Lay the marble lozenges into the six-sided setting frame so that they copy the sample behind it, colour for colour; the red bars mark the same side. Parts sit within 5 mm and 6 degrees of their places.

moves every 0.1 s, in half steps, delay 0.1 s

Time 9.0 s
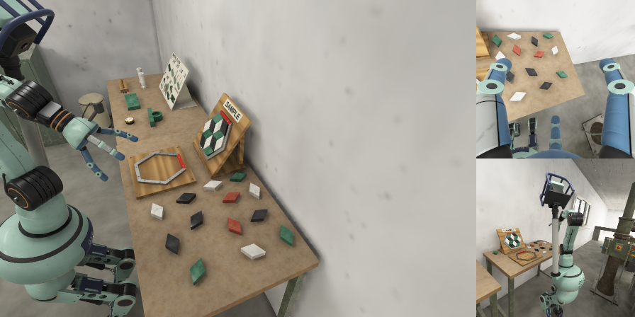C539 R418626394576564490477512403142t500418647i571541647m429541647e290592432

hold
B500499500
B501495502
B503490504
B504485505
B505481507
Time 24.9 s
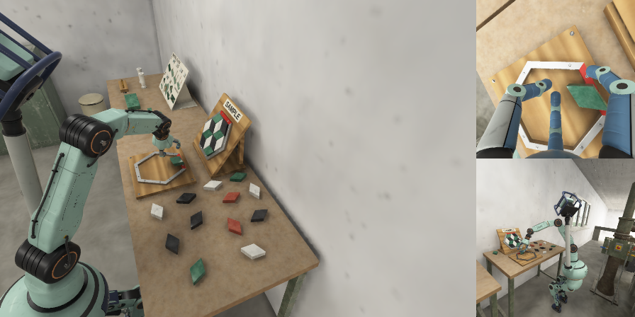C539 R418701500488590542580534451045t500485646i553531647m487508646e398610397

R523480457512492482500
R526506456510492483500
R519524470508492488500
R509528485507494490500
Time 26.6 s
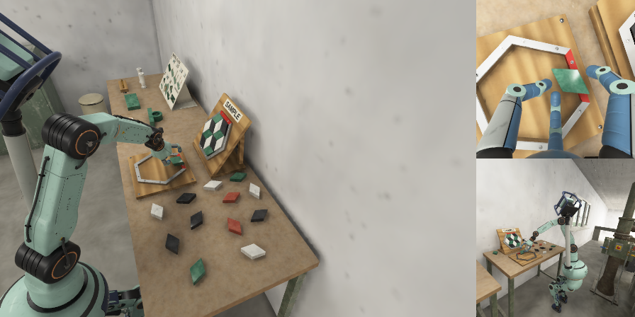C539 R423707491509586550592511463046t500485646i553531647m487508646e395606390

R503524503499500492500
R508528503
R509526505
R508522503
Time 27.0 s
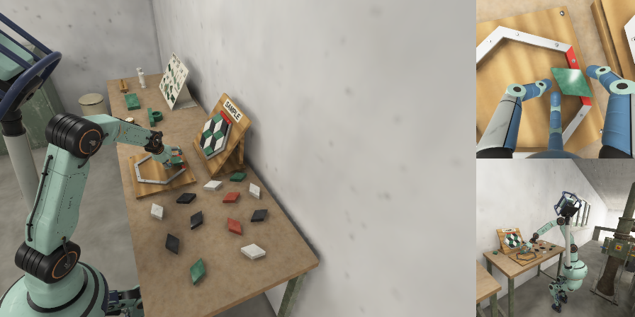C539 R424712492512586549593508463046t500485646i553531647m487508646e396607393

R505516502
R503508501
R503504501
Rm499501501
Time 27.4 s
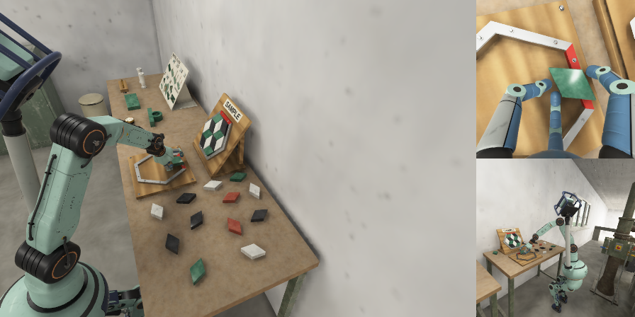C539 R425715492512586549593508463045t500485646i553531647m488507646e397608395

Rm498502502
Rm498502502
Rt500506500i492495500m500501501
Rm505498500
Ri492496500
Ri492495500m504498500
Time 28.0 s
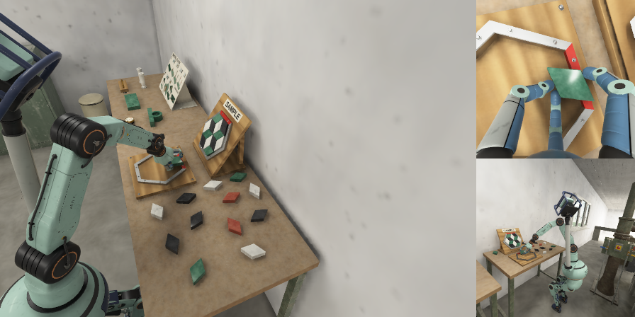C539 R425715492512586549593508463036t500489646i548528647m490506646e397608395

Ri490495500m505498500
Rm505499500
Rt500501500i490495499m505500499
Rm505501498
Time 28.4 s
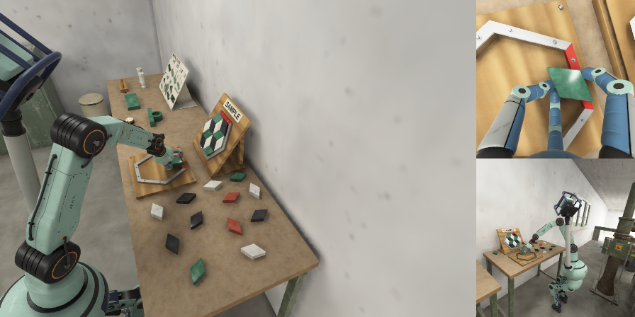C539 R425715492512586549593508463033t500490647i547527647m491504648e397608395

Rt500502500m504503498
Rt500503500i490495500m503505499
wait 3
R500490500
R500476500499500503500
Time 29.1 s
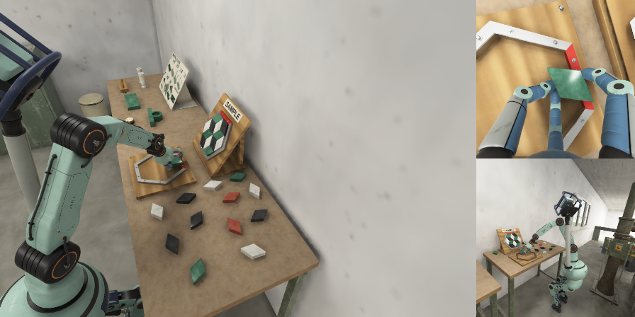C539 R425715492512586549593508463033t500491648i546527647m491505647e397608395

R499454507495504513500t500499499i496497500m501499499
R493440514489508525500t500497498i494495499m502498498
R480454529486508532500t500496498i493494499m504498497
R472482541487508534500i492493499m505499497
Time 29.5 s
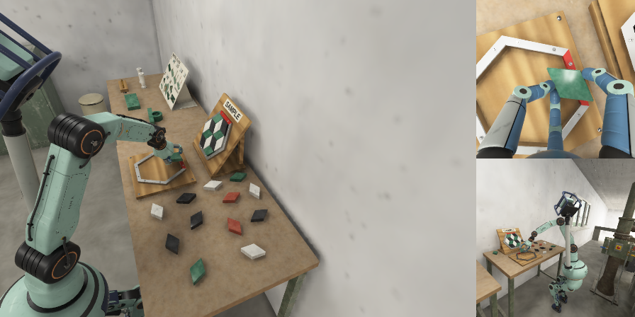C539 R424706493505589545590515460034t500490647i546527647m490504647e397608393

R475502537491506528500t500499500i491493500m506502498
R484512523494504520500t500503501i491495500m507504499
R493512510495502513500
R499508503
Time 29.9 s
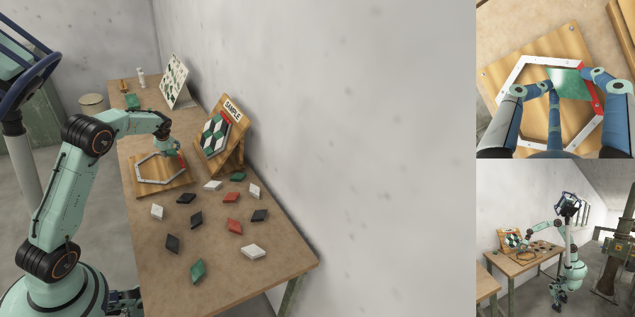C539 R419705500488592538584530454034t500487646i546525647m490503646e399613401

R500504500501500502500
hold
hold
hold
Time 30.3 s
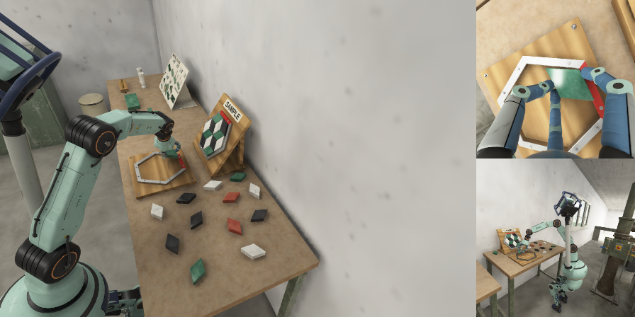C539 R418706500486592537583532454034t500489647i547526647m491505647e400614402

hold
R500502500498504501500
R501506502498508501500
R499508503498506501500
R498508501498504501500
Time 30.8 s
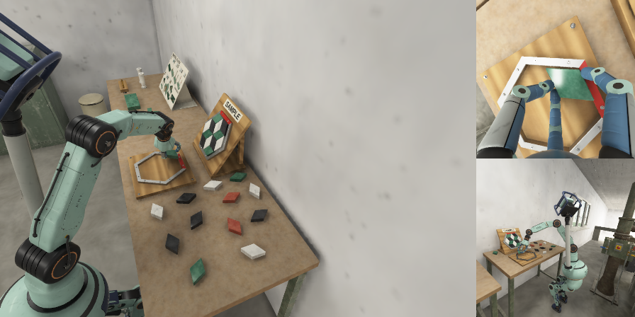C539 R418707501486592537581532451034t500489647i547526647m491505647e400615403

R500512500
R502514499
R500516500501500497500
R497518499502500495500
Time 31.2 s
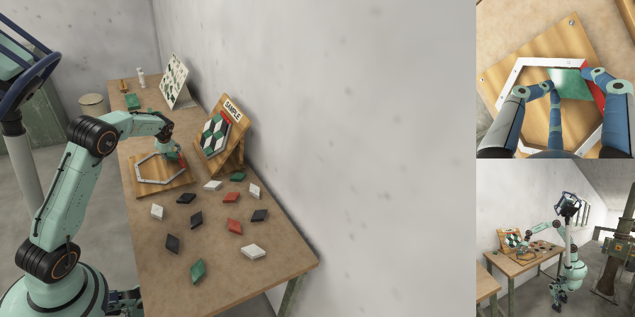C539 R418710501486592536580532449034t500489647i547526647m491505647e400616404

R498516501502500490500
R501512502504500489500
R501508502
R501504502
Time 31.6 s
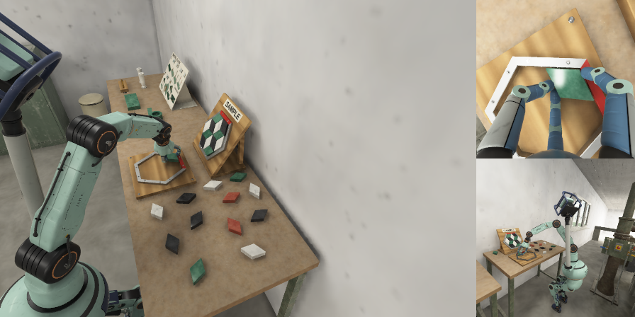C539 R418714501492592538582528450034t500489647i547526647m491505647e399615404

hold
hold
Rt500502499m501500499
Rm502500499
Rt500495500i507504500m497503500
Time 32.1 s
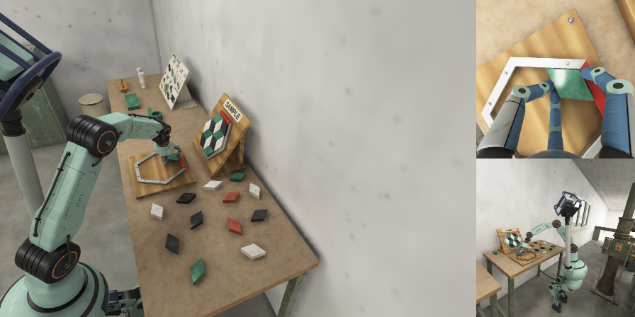C539 R418714501492592538582528450034t500489647i547525647m490504647e399615404

Rt500495499i510506499m497504500
Ri510505499m497505500
Rt500496499m498502500
Rt500498500i500500501m500499500
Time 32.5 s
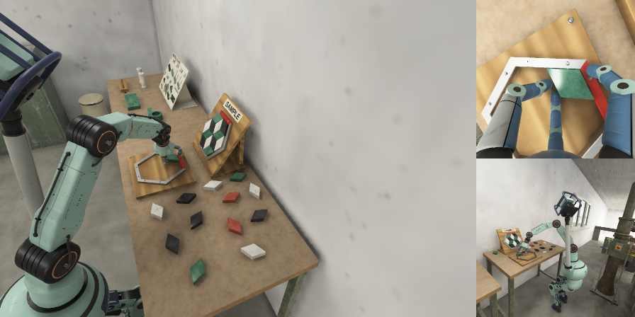C539 R418714501492592538582528450047t500485646i556530646m487508647e399615404

Rt500499501i497499501
Rt500501501
Ri498500500
hold
Rt500501500m499501500
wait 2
R500476500
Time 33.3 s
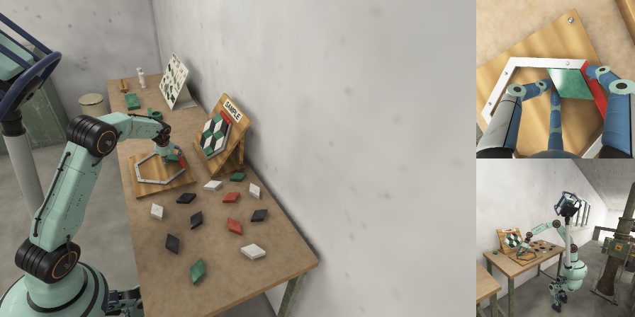C539 R418714501492592538582528450045t500484647i553530647m487507647e399615404

R500454500
R500464500
hold
R500500500500500500500
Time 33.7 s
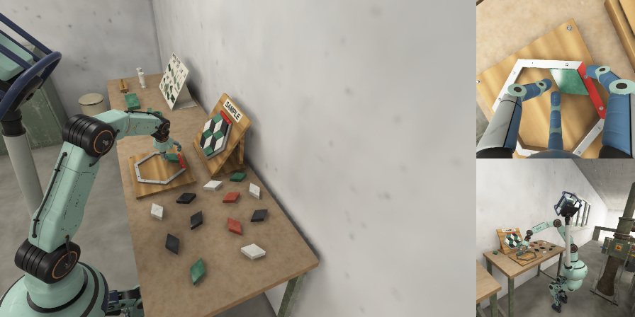C539 R418707501492592539582528450046t500484647i553530647m486508647e398614402

hold
Rt500494499i492496500
Ri490495501
Rt500488503i493496502
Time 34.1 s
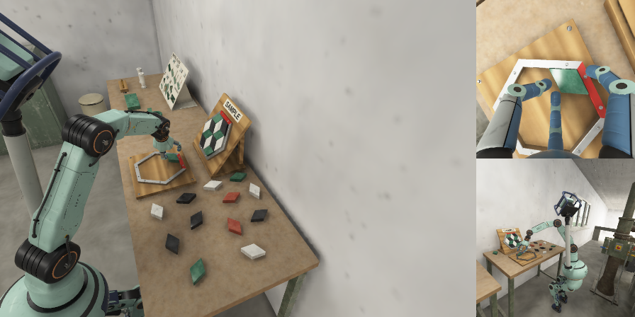C539 R418707501492592539582528450045t500483646i552529647m486508647e398613402

Rt500486503i494497501
Rt500486503i494497501
Rt500489501i493496501
Rt500489501i494496501
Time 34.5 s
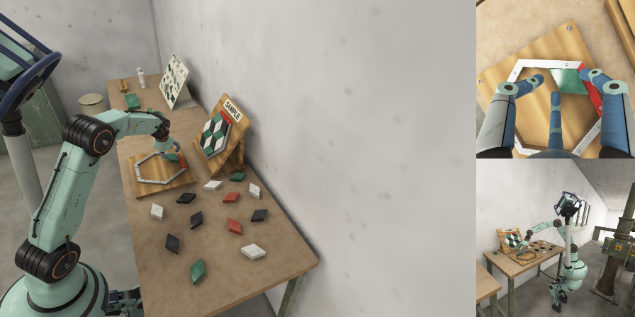C539 R418707501492592539582528450049t500466649i542524649m486508647e398614402

Rt500490500i493496501
Rt500490499i493496500
Rt500491499i493496500
Rt500490499i493496500
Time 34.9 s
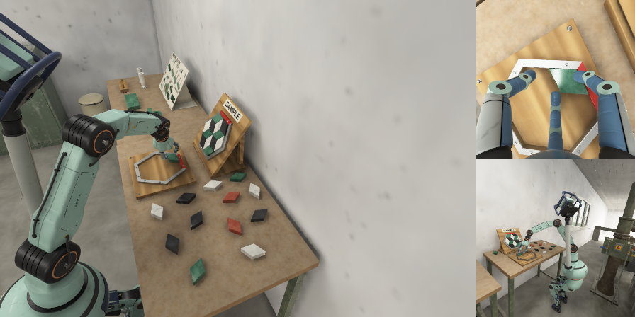C539 R418707501492592539582528450052t500453649i534519649m486508647e398614402

Rt500490499i493496500
Rt500490498i493496499
R500498500t500493498i492496499
R500486500i493496499
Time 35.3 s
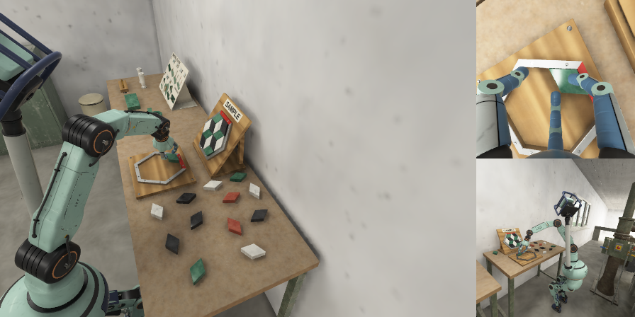C539 R418707501492592539582528450053t500442648i526515649m486508647e398614402

R501470493i493496499
R505464463501502493500i493496499
R511466425501504487500i493496498
R516478399502506484500
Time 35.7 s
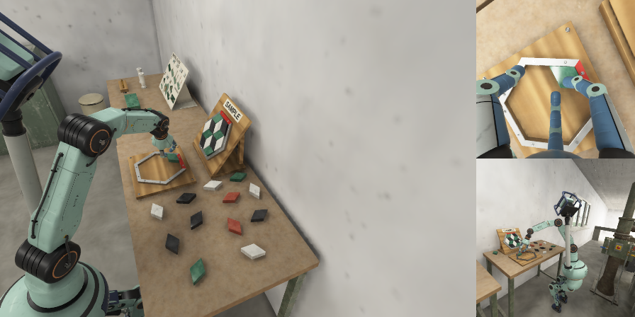C539 R419702498495592539582526449049t500438647i518511648m486508647e397610398

R524490386502506484500
R547498394501506487500
R571500407499506487500
R594502432497506488500
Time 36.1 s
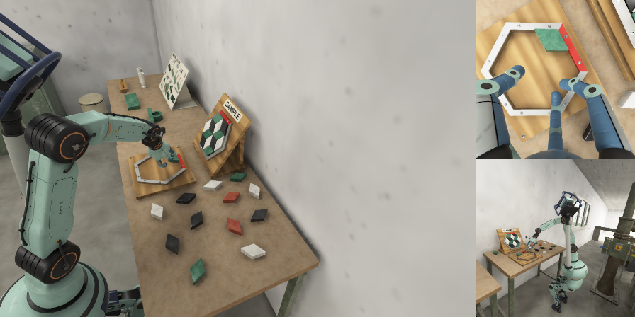C539 R426699475507591541582518446046t500438647i513508647m486508647e393600379

R610502451497504488500
R618500470498504490500
R622500479499506492500
R623504481497506493500
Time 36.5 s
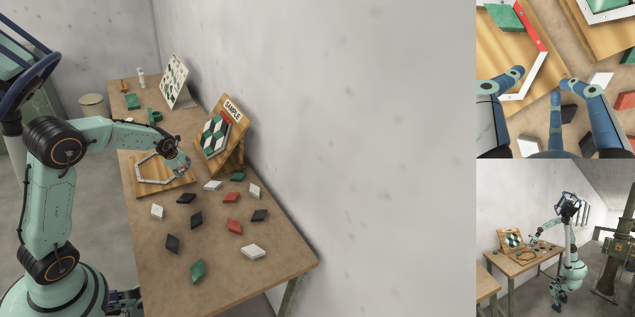C539 R448699463515590540582511444046t500438647i513508646m486508647e396600376

R621506481497504493500
R609514484498504495500
R590524486
R560530491499502498500
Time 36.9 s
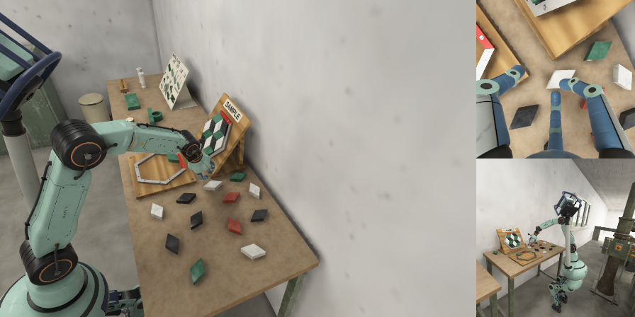C539 R474701459520591538580507441046t500438647i513508646m486508647e406606381

R533532496499502498500
R514524498
R504514500
hold
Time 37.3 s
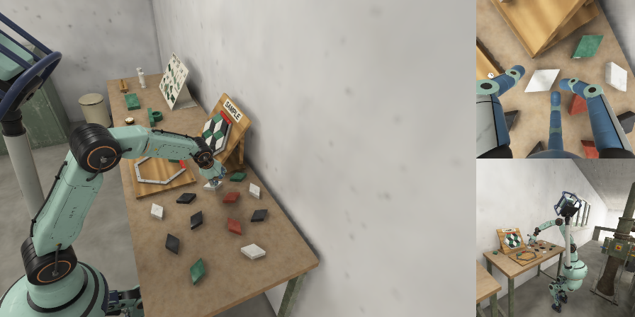C539 R483707458521591537580506440046t500438647i513508646m486508647e412610384

hold
hold
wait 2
R499516498500502500500
R499532498
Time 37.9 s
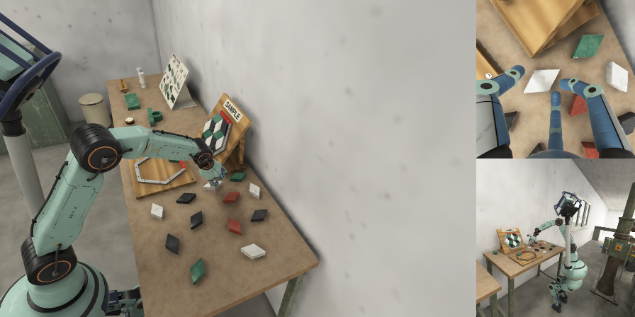C539 R483707458521591537580506440046t500438647i513508646m486508647e412610384

R500538500
R502534499
R499528498
R500524500
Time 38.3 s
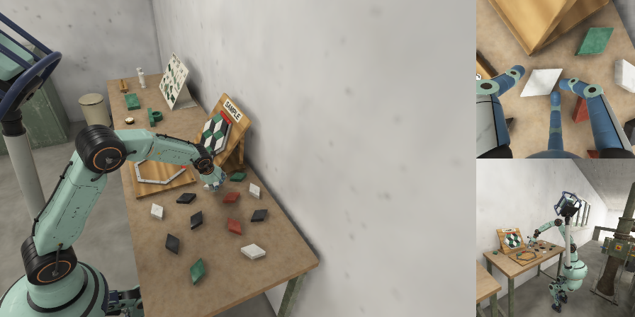C539 R483715458521591537579506439046t500438647i513508646m486508647e414613386

R500516500
R500510500
R500504500
hold
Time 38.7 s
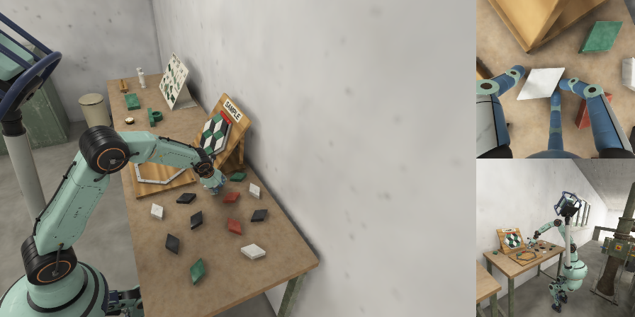C539 R483719457521591537579506439046t500438647i513508646m487508647e415614387

hold
Rt500509500i496497500m505497500
hold
Ri496498500
Rt500504500m503498499
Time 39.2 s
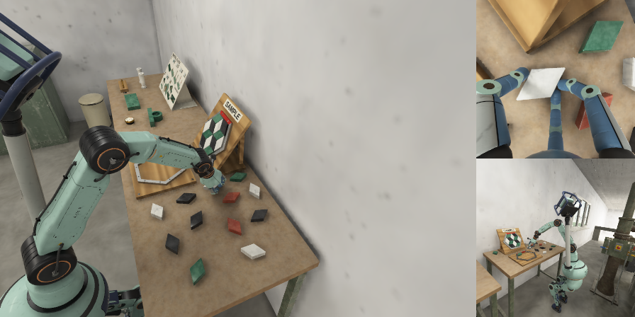C539 R483719458521591537579506439036t500445647i510506647m490506647e415614387

Rt500505500i497498500m504497498
Rt500507500i496497500m504496498
Rt500509500i496496499m505495497
Rt500510500i496496498m504494497
Rt500511499i498496497
Ri500497498m502493497
hold
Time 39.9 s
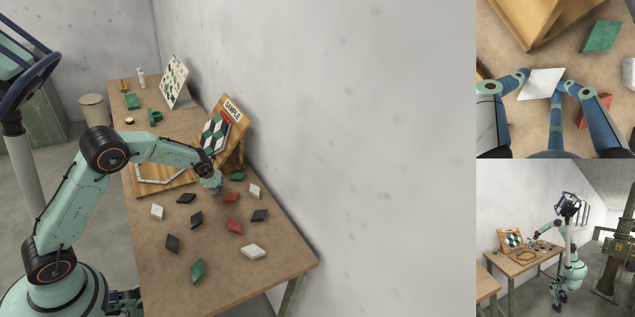C539 R483719458521591537579506439032t500447647i508506647m492506647e415614387

hold
R500484500
R497466499
R487440490499500498500
R473424479
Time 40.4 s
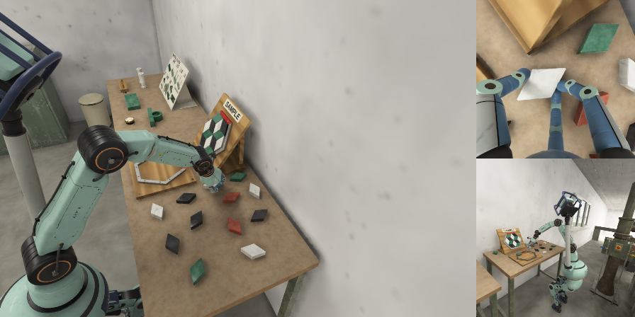C539 R482714457521591537579506439033t500447647i508506647m492506647e412611384

R443440464499500498500
R412472460
R399490494
R396498537498498501500
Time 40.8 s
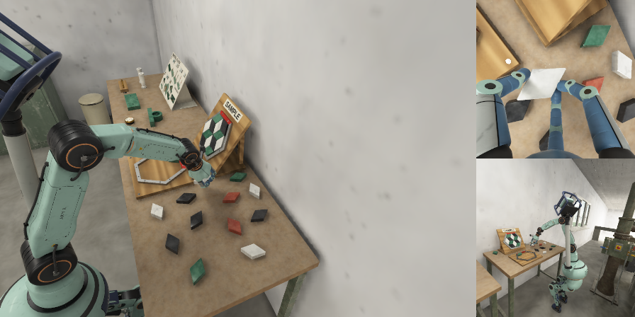C539 R470704451523590536579505439033t500447647i508506647m492506647e402603376

R402502565
R407500576
R413500580
R414500582
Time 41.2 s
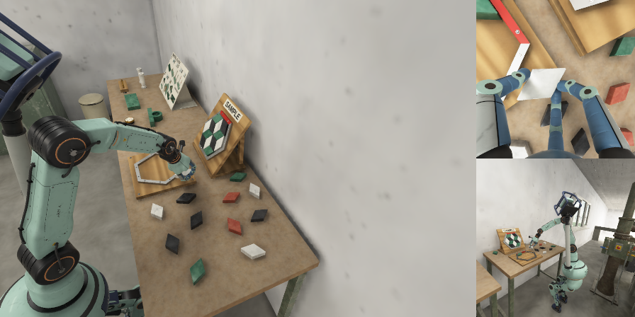C539 R449703463523591535580503440033t500448647i508506647m492506647e396601377

R413500585501498502500
R414500582
R414500582503498503500
R416500581
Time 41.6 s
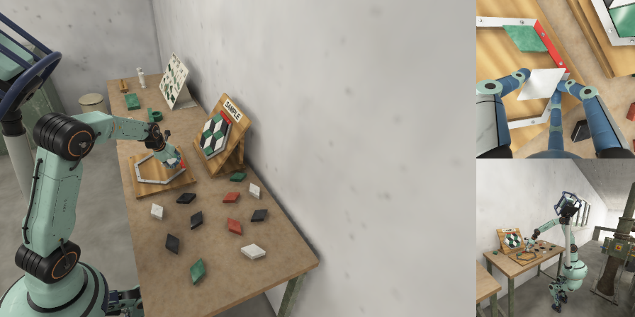C539 R428704483522591535580503440033t500447647i508506647m492506647e393604389

R423504573
R434508562503498501500
R450510546
R468510532503498503500
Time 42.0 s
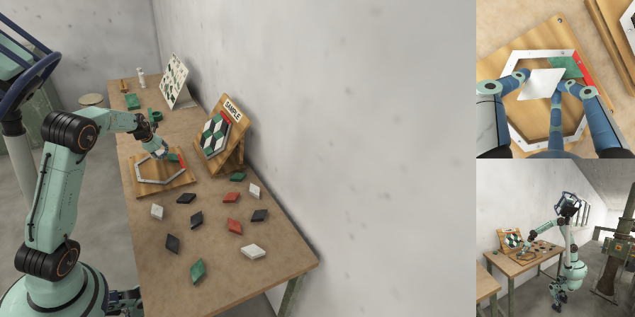C539 R414705497522591536580505441033t500448647i508506647m492506647e390608398

R483508516
R492506508
R498504501
hold
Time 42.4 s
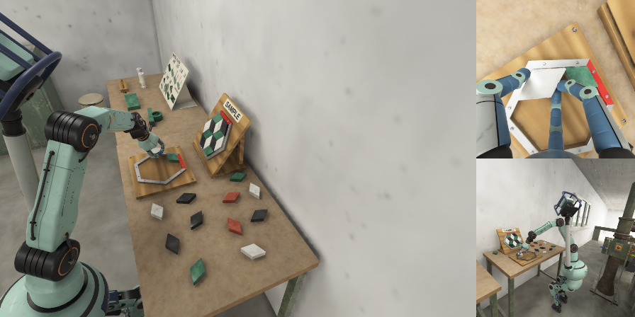C539 R409707502520590538581506441033t500448647i508506647m492506647e389610401

hold
hold
hold
R502504499
R504512498498498501500
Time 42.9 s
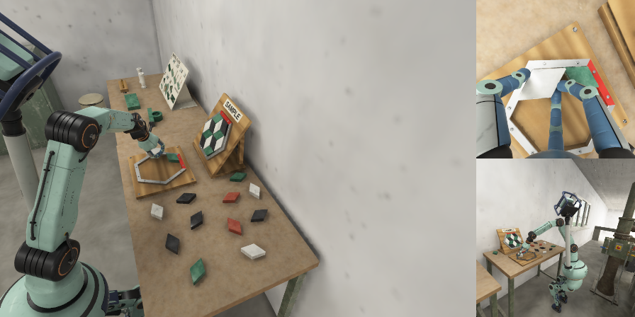C539 R409707502520590538581506442033t500448647i508506647m492506647e389610401

R502516499
R500516500
R500516500501500502500
R500516500
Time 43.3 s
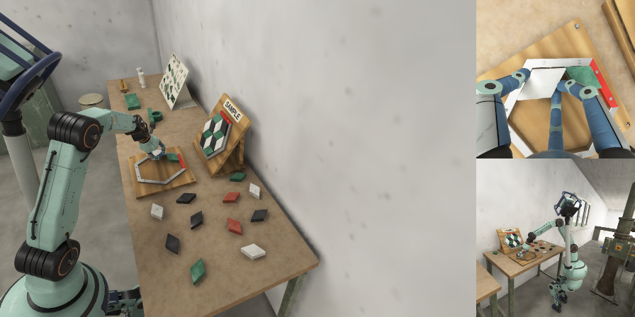C539 R409710501520591537581506442033t500448647i508506647m492506647e389611403

R500514500503500503500
R499510503504500505500
R499506503
R499504503
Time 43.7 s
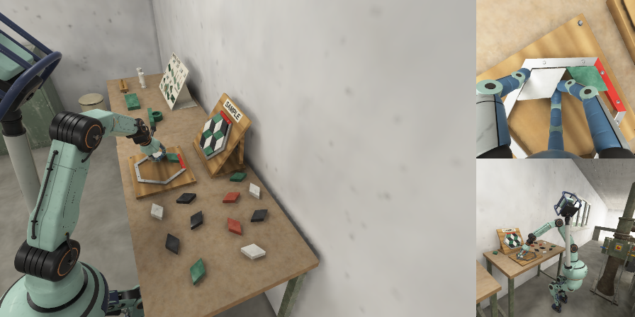C539 R409713502517590539581509442033t500448647i508506647m492506647e390612404

hold
hold
Rt500490500i504502500m496502500
R500500500t500486499
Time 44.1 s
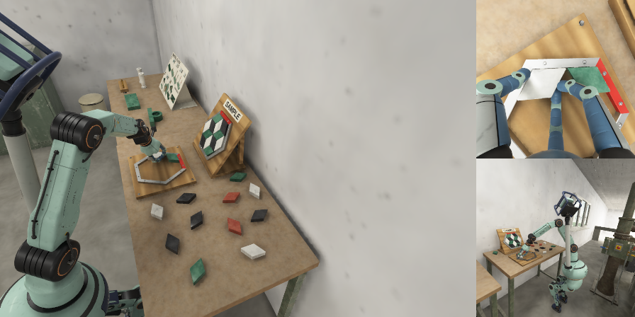C539 R409714502517590539581509442033t500447647i508506647m492506647e390612404

Rt500486498i504502500m496502500
Rt500492499m496502499
Rt500501500m497501500
Rt500504501m499500500
